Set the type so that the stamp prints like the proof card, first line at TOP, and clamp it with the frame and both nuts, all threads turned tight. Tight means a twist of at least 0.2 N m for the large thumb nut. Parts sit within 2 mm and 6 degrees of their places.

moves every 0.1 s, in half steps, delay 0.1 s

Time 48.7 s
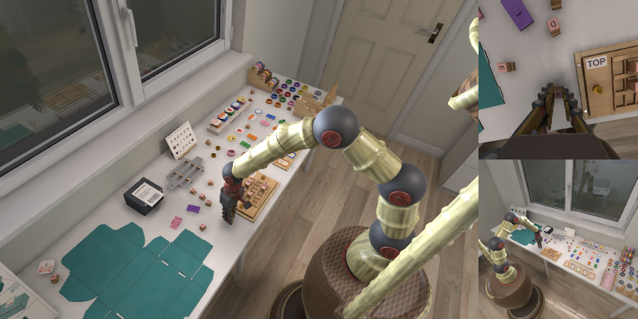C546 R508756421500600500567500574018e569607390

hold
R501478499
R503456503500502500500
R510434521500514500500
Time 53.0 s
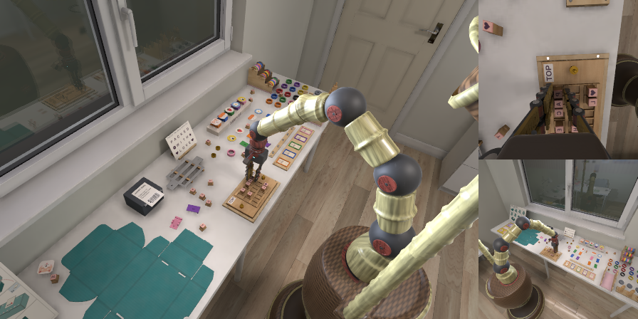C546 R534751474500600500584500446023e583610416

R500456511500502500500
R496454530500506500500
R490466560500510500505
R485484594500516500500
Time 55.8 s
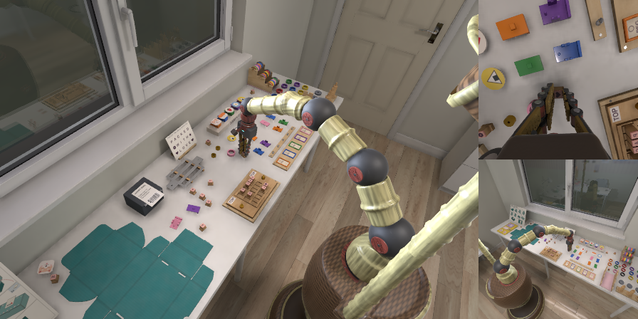C546 R526755520500600500565500424018e577636442

hold
R501496499500500500504
hold
R501484499
R501464499
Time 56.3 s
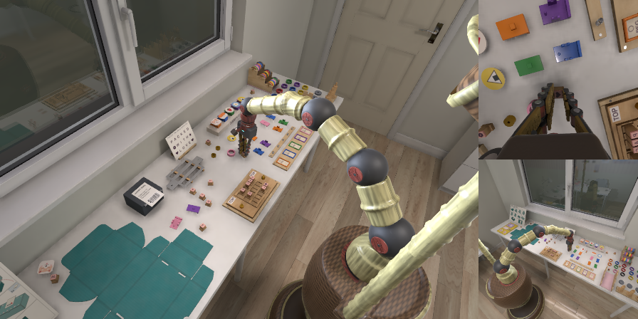C546 R526755520500600500565500424018e576636442

R504442482501498501500
R508428452500494500500
R511434416500492500500
R513454391499488499500
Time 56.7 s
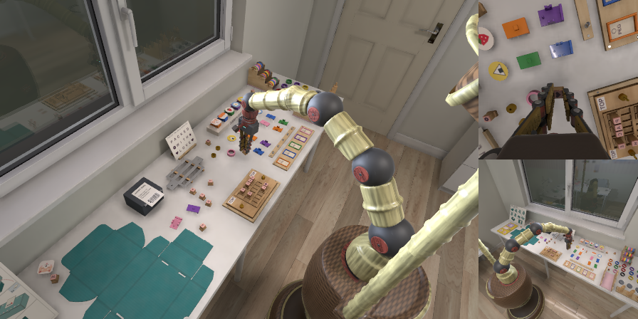C546 R527743511500600501567501426018e580623433

R515478375499486499500
R515490370497486500500
R516494371497486500500
R516494371497486500500
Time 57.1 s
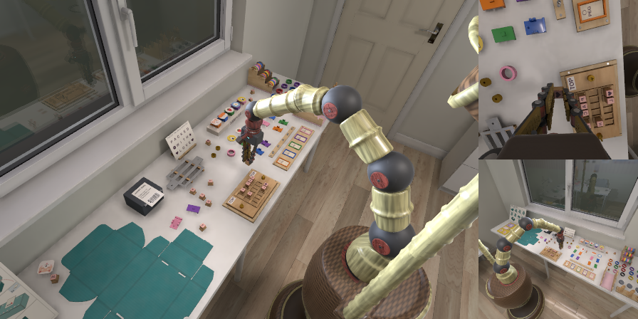C546 R530740485500600501574501433018e583609418

R516494371497486500500
R517494370499486499500
R517496372499486499500
R517500372497486500500
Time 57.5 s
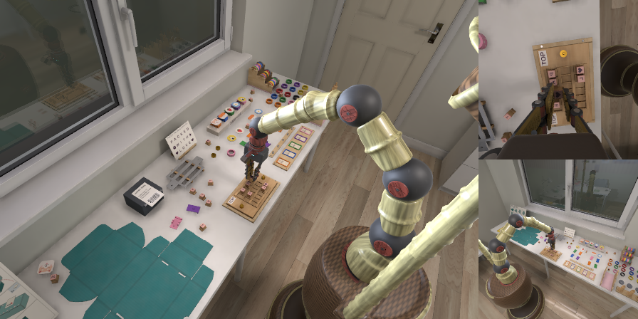C546 R533739459500600501581501441018e587599403

R515510392497488500500
R511520425497492500500
R506520462
R505512486
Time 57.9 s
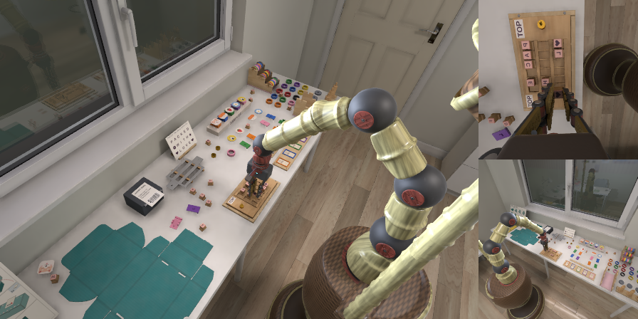C546 R534742442500600501584501446018e589596396

hold
R501496499
hold
hold
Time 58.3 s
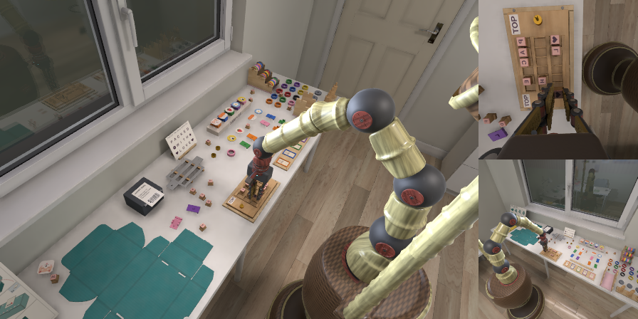C546 R535743441500600500584500446018e588597395

hold
R501498501
hold
hold
hold
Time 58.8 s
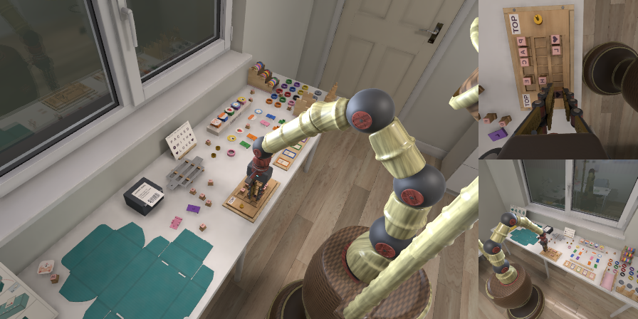C546 R534744442500600500584500446018e588597396

R500510500
R500522500500498500500
R501530501
R501524501
R503520500
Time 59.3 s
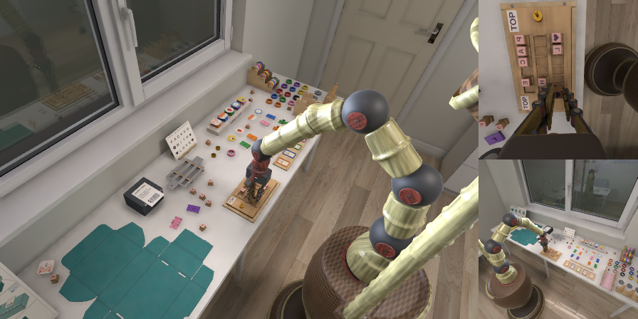C546 R534748442500600500584500446018e585600398

R504516499
R504514499
hold
hold
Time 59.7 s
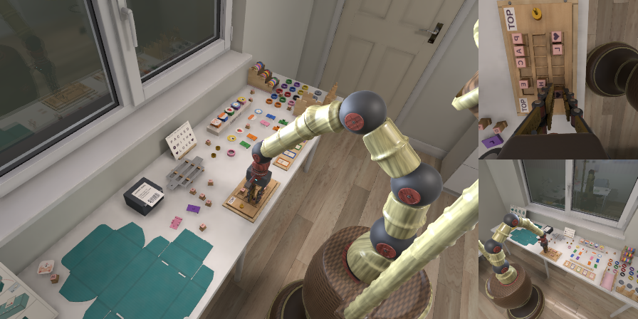C546 R534750442499600500584501446018e585600398

hold
R501498499
R501488499
R503486500
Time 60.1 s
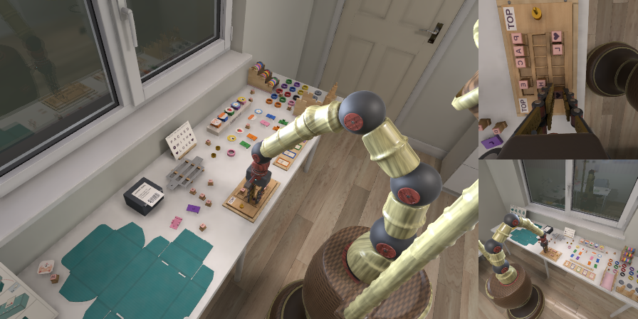C546 R534750442500600500584500446018e585600398

hold
R506494497
hold
hold
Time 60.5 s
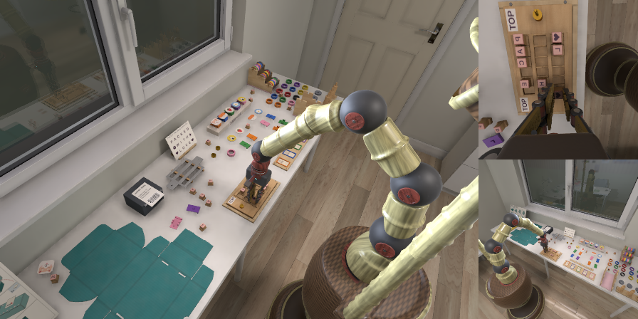C546 R534749442500600500584500446018e586600398

hold
R501500499
R503504497
R503510497
R503512497
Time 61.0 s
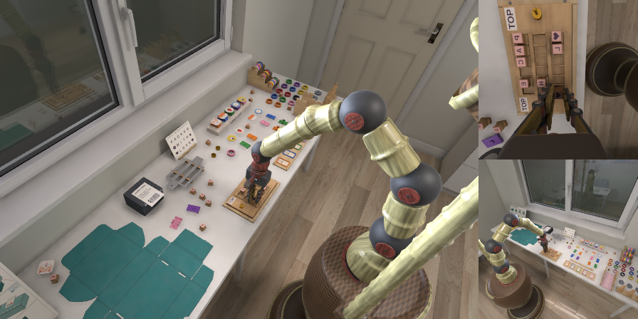C546 R534750442500600500584500446018e585600398

R501508499
hold
hold
R503498500
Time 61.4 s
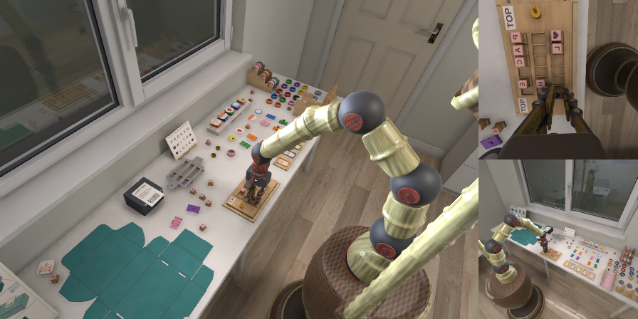C546 R534750442500600500584500446017e585601398

R504492501
hold
hold
R503500500
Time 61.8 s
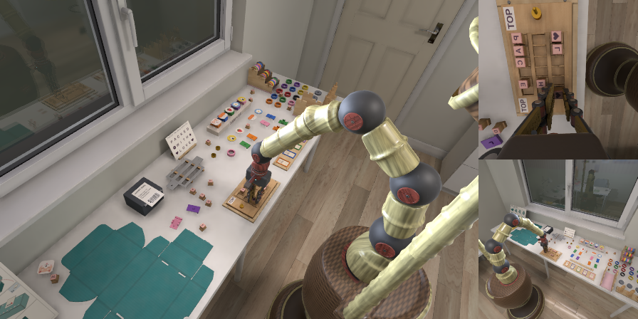C546 R534750442500600500584500446018e585600398

R503506500
R503510500
R501510499
R501510499
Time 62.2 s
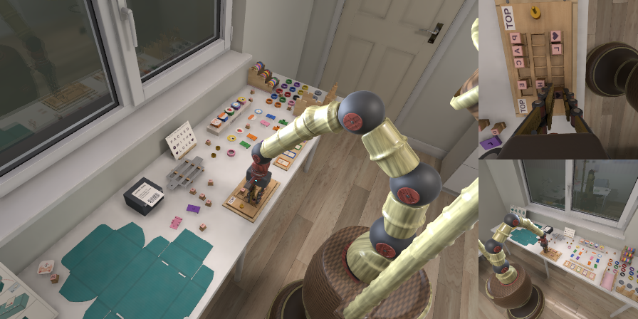C546 R534752442500600500584500446018e584601399

R500502500
hold
hold
R501500501500500500510
R501500501500500500505
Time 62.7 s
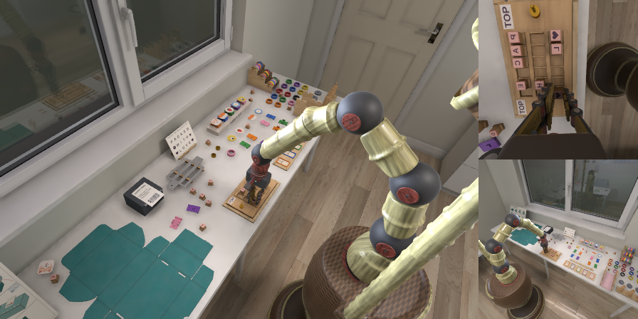C546 R534752442500600500584500446017e584601399

hold
hold
hold
hold
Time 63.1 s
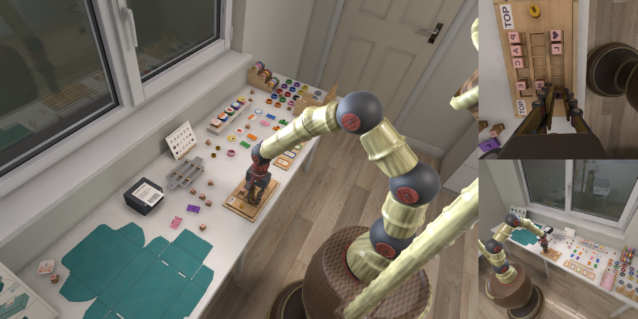C546 R534752442500600500584500446019e584602399

hold
R503492497
R501482499
R503464500
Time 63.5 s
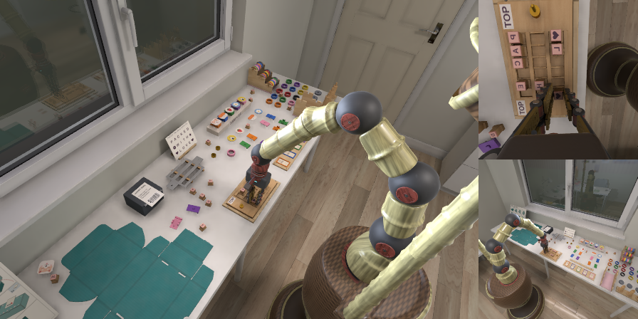C546 R534752442500600500584500446023e584601399

R489454500500498500500
R465456499500496500500
R428468500500494500505
R394484501500490500500
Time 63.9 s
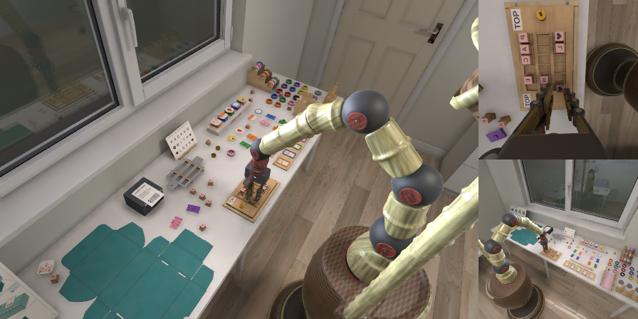C546 R529744442500600500585500448023e584599396

R376496500500488500500
R370500500500488500500
R374504498499488501500
R376510500500486503500
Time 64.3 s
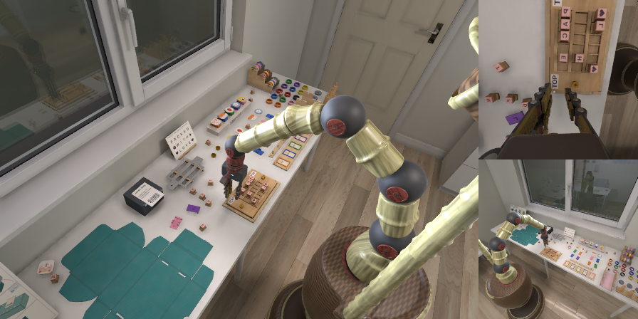C546 R503743442501600500589499455028e568608398

R398522499500490503500
R432532498500494503500
R467528499
R492512500
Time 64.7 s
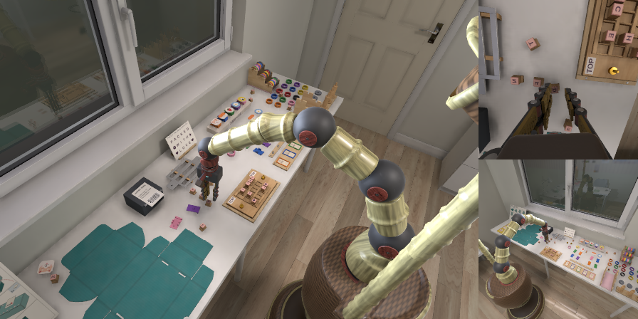C546 R485748441501600500592499461028e559616400

hold
hold
hold
R504508501500498500500
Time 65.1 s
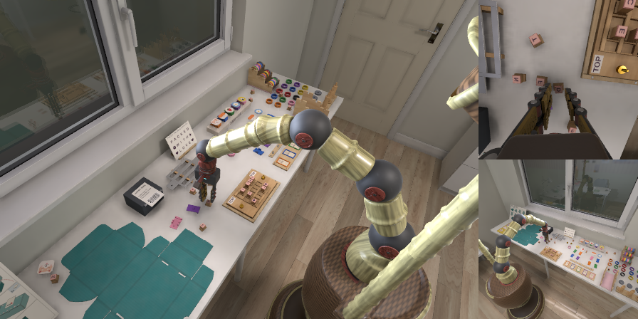C546 R484750441500600500592500461028e557618400

R506518500
R506522500500498500500
R503516500501498501486
R503510500
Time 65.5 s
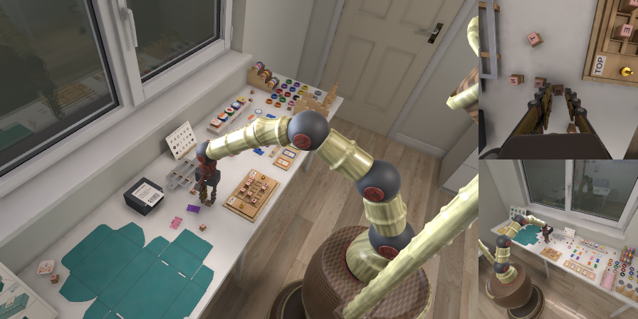C546 R484754442501600500592499462028e556619401

R503504500
R503500500
hold
hold
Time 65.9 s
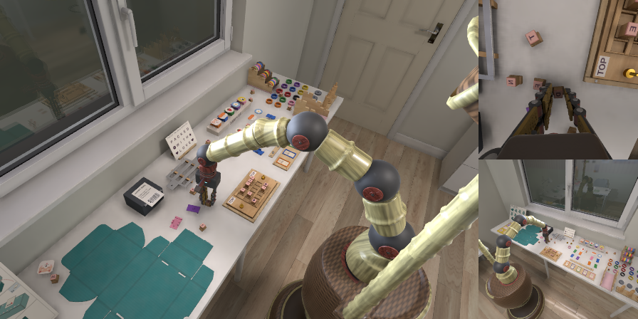C546 R484756442500600500593500462019e556620401

R503496500500500500492
hold
hold
R501476499500500500504
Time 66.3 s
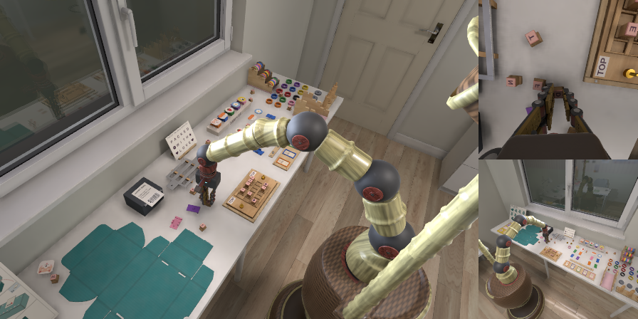C546 R484756442500600500593500462018e556620401

R506452500500502500500
R524426507499504501500
R554422513499508501500
R585440524500512500500
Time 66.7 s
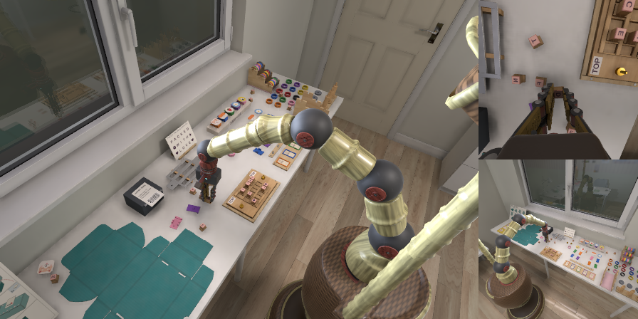C546 R486748442500600500592500461017e560615400

R609470530499516499500
R621492533499518499500
R615500533500518497500
R588510524500512497500
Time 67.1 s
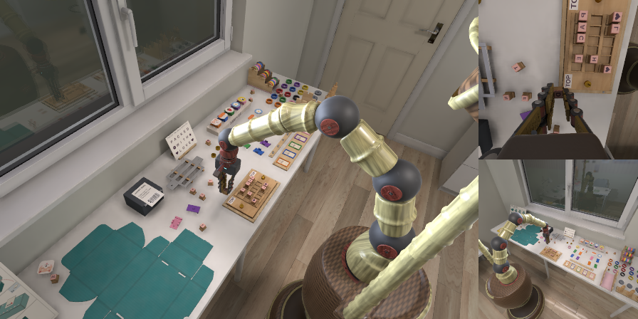C546 R509740449499600500587501450018e576604401

R557518513500508497500
R527516504
hold
R501496501
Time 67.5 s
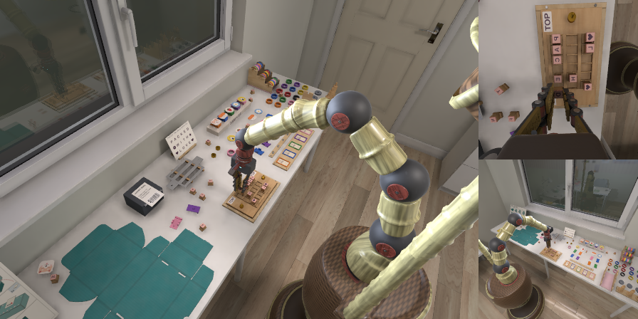C546 R519744451500600500584500446018e579604402

hold
Re490494510
hold
R503504500
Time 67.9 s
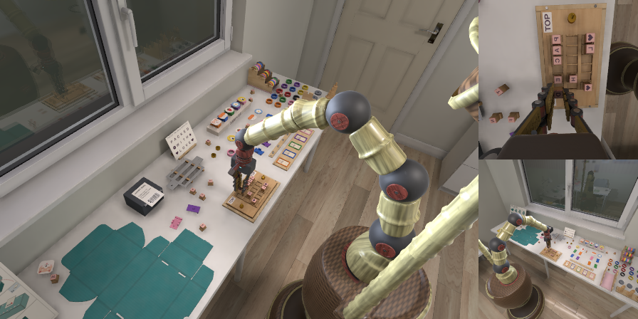C546 R519743451500600500584500446018e578603402

R503516500
R503526500
R503526500
R503522500
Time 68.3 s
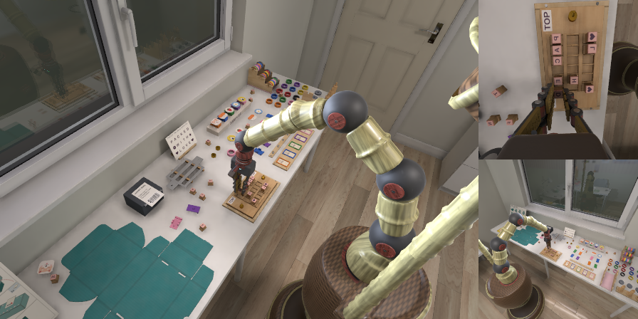C546 R519747452501600500584499446018e577605404

R503518500
R504512499
hold
R501510499
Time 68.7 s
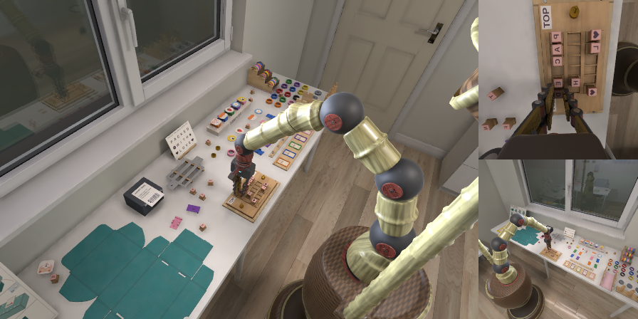C546 R519751451500600500584500446018e575607405

hold
hold
R503500500501500501510
R503500500500500500505
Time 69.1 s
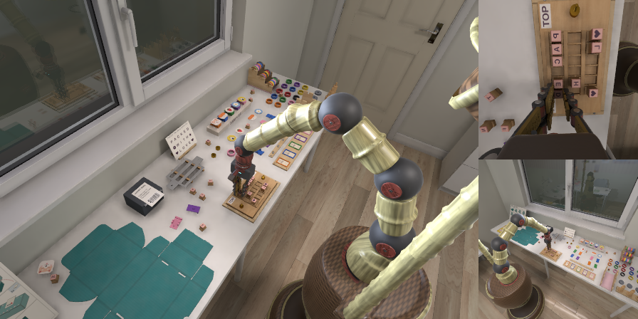C546 R519751452500600500584500446018e575607405

hold
hold
hold
hold
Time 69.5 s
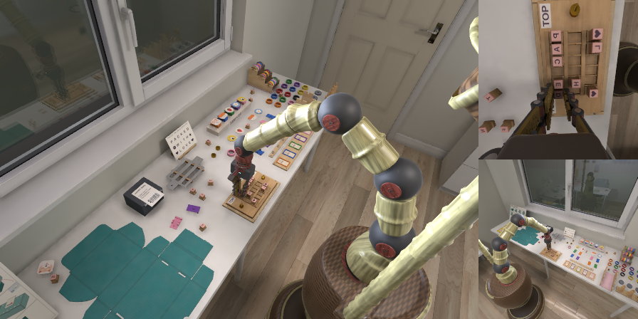C546 R519752452501600500584499446023e575607405

R501492499
R501490499
R503480500
R503464500
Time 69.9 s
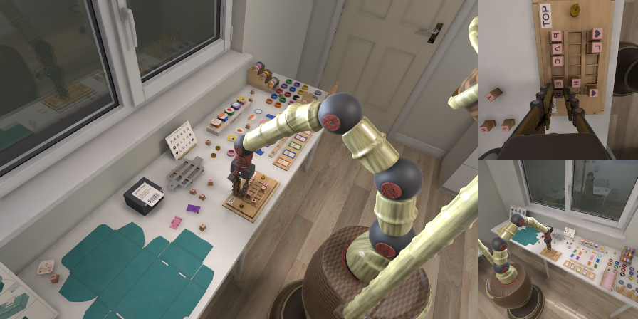C546 R519751452501600500584499446023e575607405

R490454507501494501500
R465456519500482500500
R433472538500464500505
R402490556500450500500
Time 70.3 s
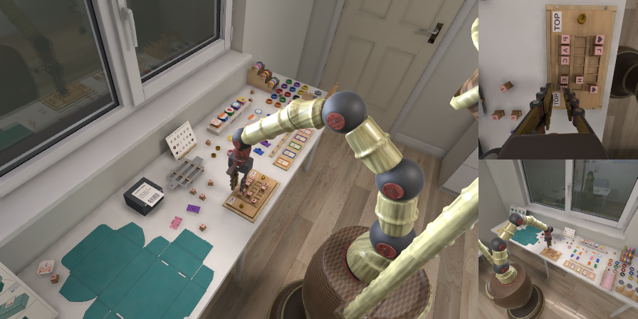C546 R512743455500600500590500457023e574606405

R387506566499440501500
R382512567499438501500
R405520556500448503500
R438532535501466501500
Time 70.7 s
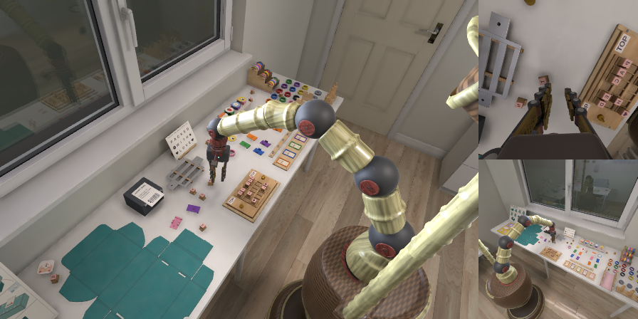C546 R491745467501600499600499493028e563618412

R472530518501482501500
R492514506
hold
hold
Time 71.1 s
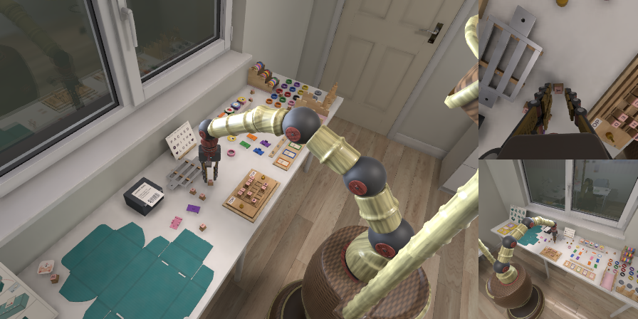C546 R485750471501600500600499505028e556627416

hold
R503508500501502501500
R503516500
R503520500500502500500
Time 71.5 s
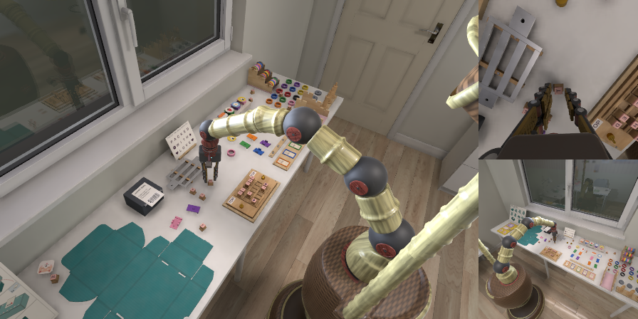C546 R485751471500600500600500504028e557627416

R500516500499502501485
R503512500
R503506500
hold
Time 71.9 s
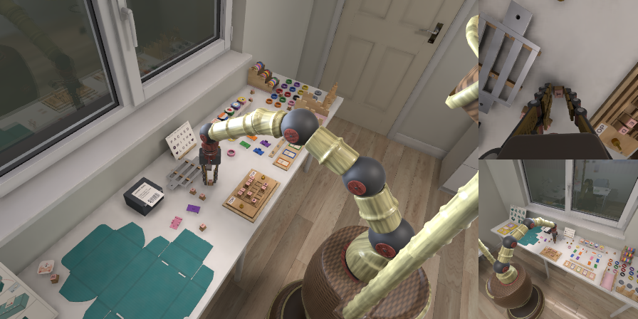C546 R485755471500600500600500503026e556630417

hold
hold
hold
hold
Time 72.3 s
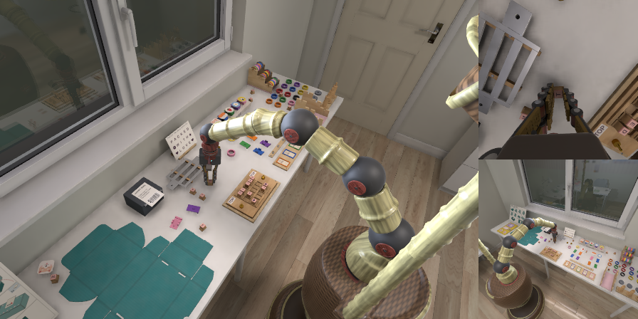C546 R485755471500600500600500503018e556630417

R504496499500500500493
R504492499500500500504
R503476500
R507454498
R528432491500508500500
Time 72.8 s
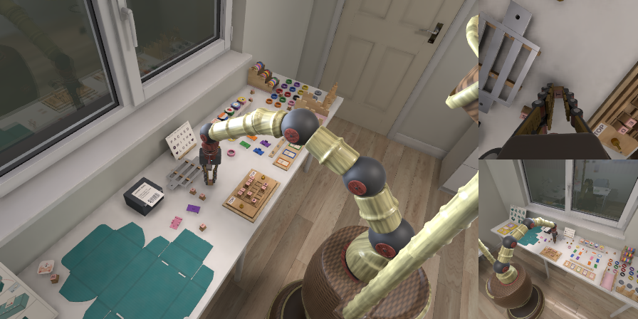C546 R485753471500600500600500503018e557627416

R556426482500520500500
R587442473500532500500
R611466465499540499500
R622486462499542499500
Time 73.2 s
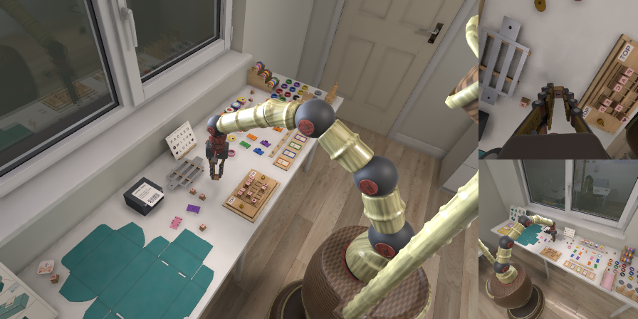C546 R498741467499600500599501487018e569612410

R622492462500544497500
R622498462500544497500
R615502464500542497500
R590512473499532499500
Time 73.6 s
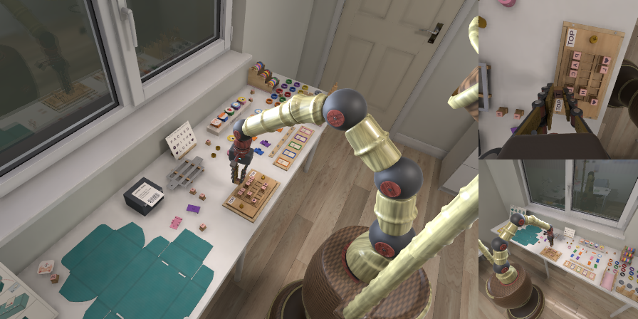C546 R522740459499600501590501457018e583601404

R556520482499520499500
R525516491499510499500
hold
hold
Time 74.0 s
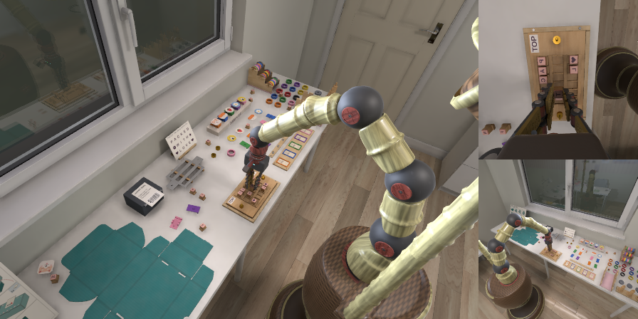C546 R532744456500600500584500446018e585601404

R503494500
hold
hold
R503510500
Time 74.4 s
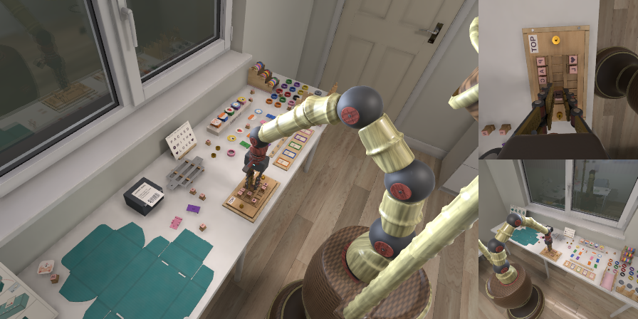C546 R533743456500600500584500446018e586600403

R503522500
R503528500
R501524501
R504522499
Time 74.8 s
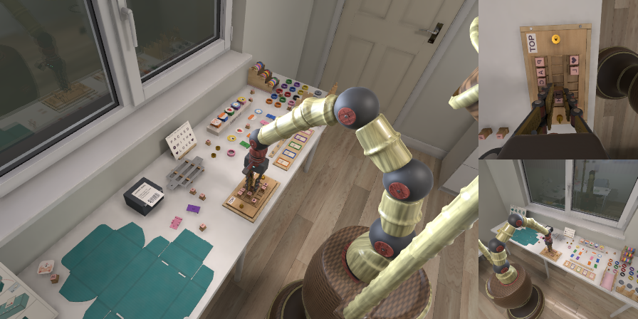C546 R532748456500600500584500446018e583603406

R504516499
R501510499
hold
hold
